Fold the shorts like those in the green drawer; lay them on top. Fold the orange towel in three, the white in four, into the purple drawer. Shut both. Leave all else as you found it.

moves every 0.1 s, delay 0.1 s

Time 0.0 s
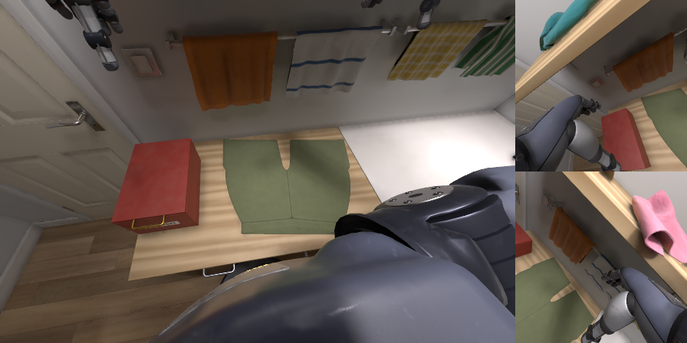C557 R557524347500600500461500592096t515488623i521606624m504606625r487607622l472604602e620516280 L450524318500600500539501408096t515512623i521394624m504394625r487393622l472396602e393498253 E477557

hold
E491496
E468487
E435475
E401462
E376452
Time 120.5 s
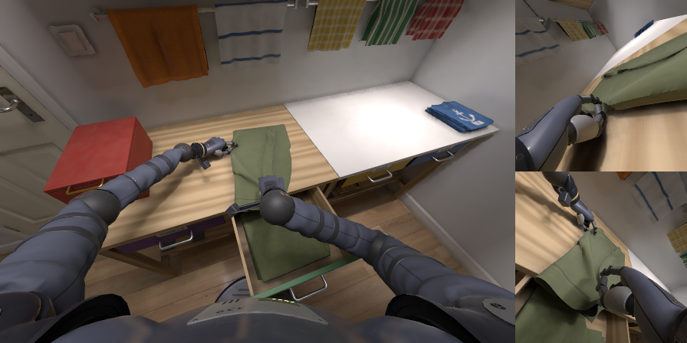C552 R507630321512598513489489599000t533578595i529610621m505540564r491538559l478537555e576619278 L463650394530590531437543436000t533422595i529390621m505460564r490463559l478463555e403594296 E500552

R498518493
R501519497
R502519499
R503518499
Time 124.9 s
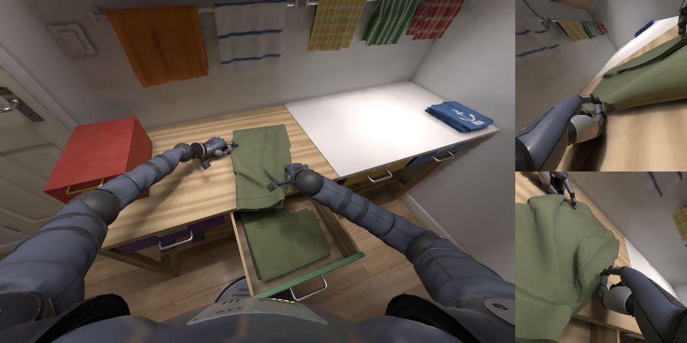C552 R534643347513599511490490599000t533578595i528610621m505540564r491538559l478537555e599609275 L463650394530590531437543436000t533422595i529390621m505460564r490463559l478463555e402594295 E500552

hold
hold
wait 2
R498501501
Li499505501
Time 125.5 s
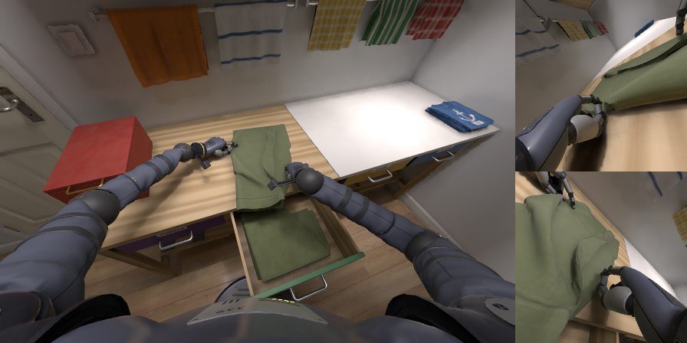C552 R534643347512599512490490599000t533578595i528610621m505540564r491538559l478537555e599609275 L463650394530590531437543436000t533422595i529390621m505460564r490463559l478463555e402594295 E500552

hold
hold
R498490497 Li499504502
R496481493e500495507
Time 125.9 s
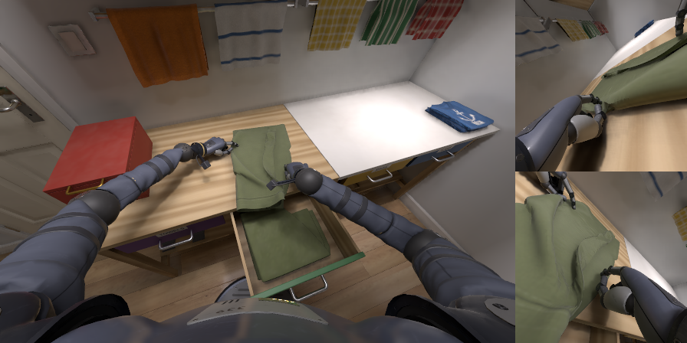C552 R534643348513599512490490599000t533578595i528610621m505540564r491538559l478537555e598609275 L463650394530590531437543436000t533422595i529390621m505460564r490463559l478463555e402594295 E500552

R492478490
R490482488
R485488485
R480493482
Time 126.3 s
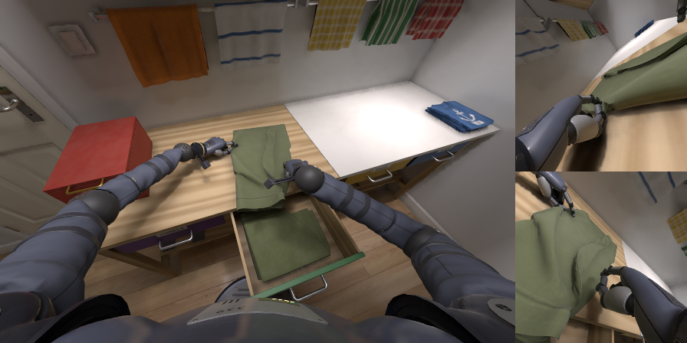C552 R531635344512599512491489599000t533578595i528610621m505540564r491538559l478537555e598608278 L463650394530590531437543436000t533422595i529390621m505460564r490463559l478463555e402594295 E500552

R476498478
R474502476
R476505478
R479506482
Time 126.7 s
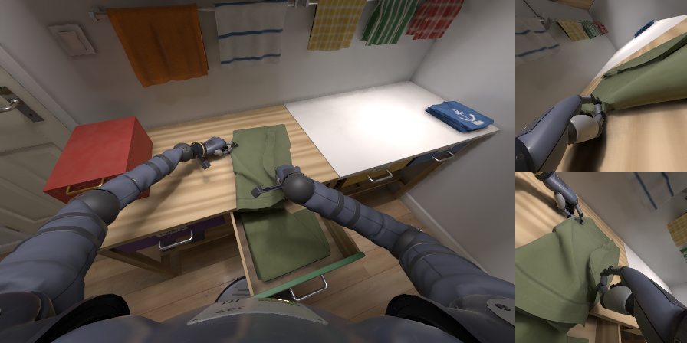C552 R521633335512599512490490599000t533578595i528610621m505540564r491538559l478537555e591612279 L463650394530590531437543436000t533422595i529390621m505460564r490463559l478463555e402594295 E500552

R484510488
R489514492
R494518497e498503496
R498518501e501501497
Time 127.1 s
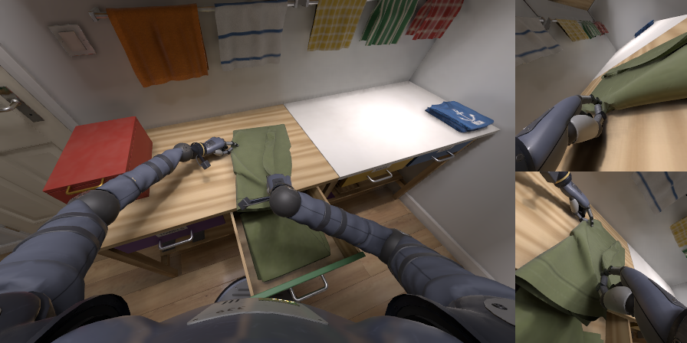C552 R515637329513599512490490599000t533578595i528610621m505540564r491538559l478537555e585616277 L463650394530590531437543436000t533422595i529390621m505460564r490463559l478463555e402594295 E500552

R502512506
R504505510
R505501513
R506501512
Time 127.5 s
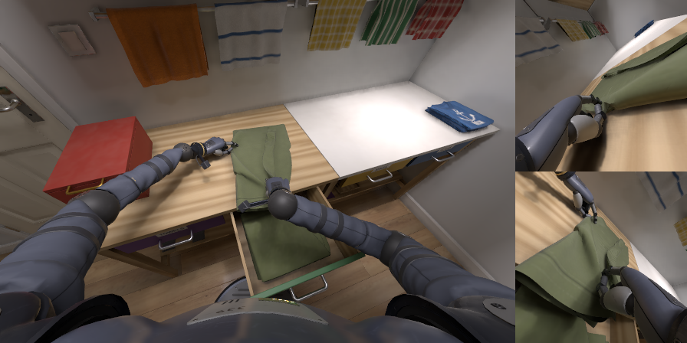C552 R514643330513599512490490599000t533578595i528610621m505540564r491538559l478537555e586616277 L463650394530590531437543436000t533422595i529390621m505460564r490463559l478463555e402594295 E500552

R506501512 Li499505501
R506500512
R506500512
R506501512
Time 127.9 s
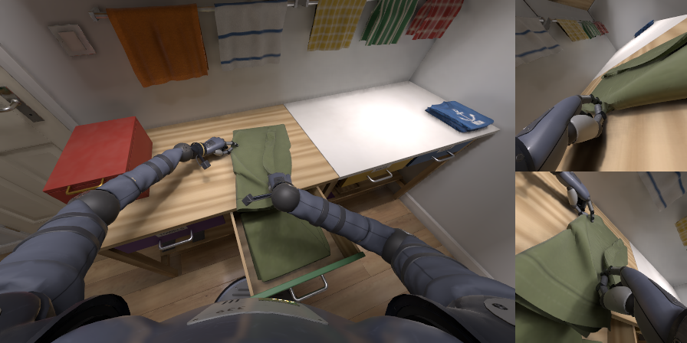C552 R517643336513599511490490599000t533578595i528610621m505540564r491538559l478537555e587615278 L463650394530590531437543436000t533422595i529390621m505460564r490463559l478463555e402594295 E500552

R505501512 Li499505502
R505500511
R506500511
R506500512
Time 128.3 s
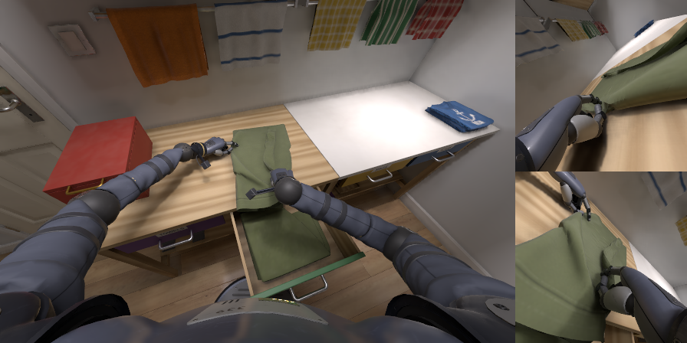C552 R519643341513599511490490599000t533578595i528610621m505540564r491538559l478537555e589613279 L463650394530590531437543436000t533422595i529390621m505460564r490463559l478463555e402594295 E500552

R506500512 Li500505502
R507500511
R506500511
R506501512e504494504
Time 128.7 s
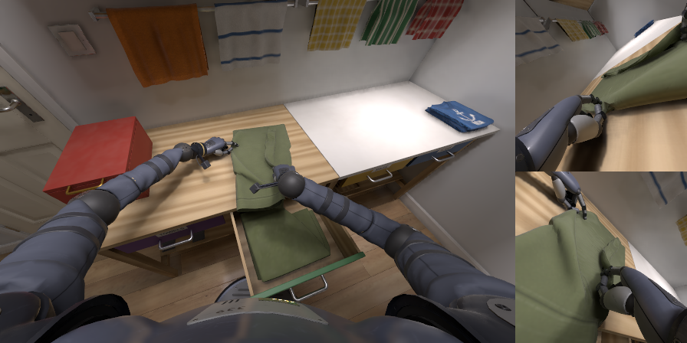C552 R522643345512599511490490599000t533578595i528610621m505540564r491538559l478537555e590612280 L463650394530590531437543436000t533422595i529390621m505460564r490463559l478463555e402594295 E500552

R506501512
R506500511
R506500511i501500500
R505500512
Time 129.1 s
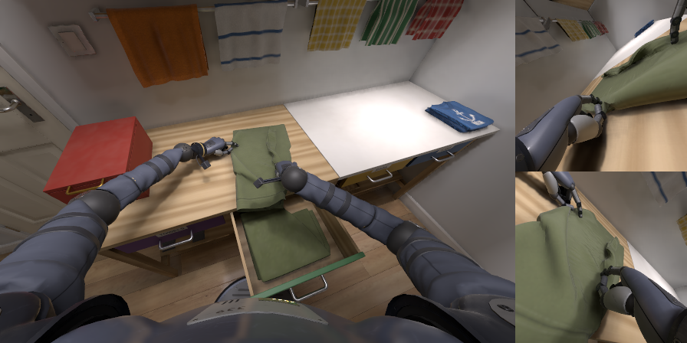C552 R525643350513599511490490599000t533578595i528610621m505540564r491538559l478537555e591610281 L463650394530590531437543436000t533422595i529390621m505460564r490463559l478463555e402594295 E500552

R505500512 Li499504502
R504500512
R504500513
R503500513
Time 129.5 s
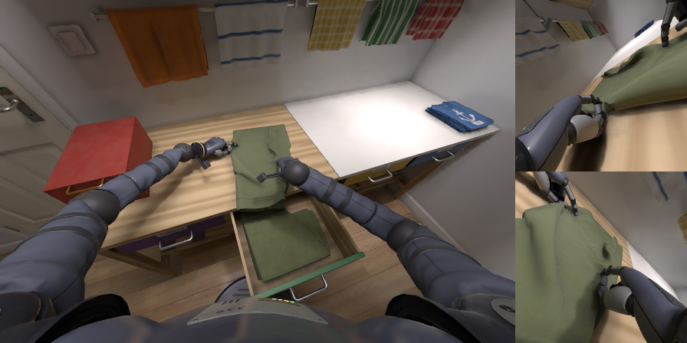C552 R527643355513599511490490599000t533578595i529610621m505540564r491538559l478537555e591609282 L463650394530590531437543436000t533422595i529390622m505460564r490463559l478463555e402594295 E500552

R503500513
R503500512
R504500512i499500500
R503500513
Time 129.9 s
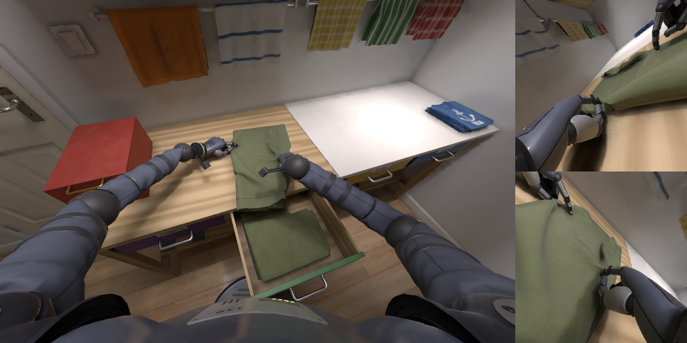C552 R528643360513599511490490599000t533578595i529610621m505540564r491538559l478537555e591608284 L463650394530590531437543436000t533422595i529390622m505460564r490463559l478463555e402595295 E500552

R503501513
R503501513 Li499505501
R504500513i500501500
R503500513
